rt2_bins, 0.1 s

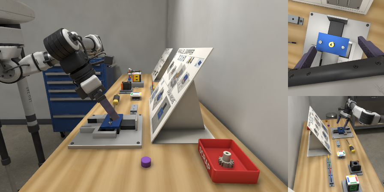R 741 -140 882, 41 26 -87, 56 -83 2, 110. Base. Camera 936 -595 1065, -18 94 -28, 98 18 -1

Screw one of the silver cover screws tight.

0 129 125 129 112 145 149 0 128 128 128
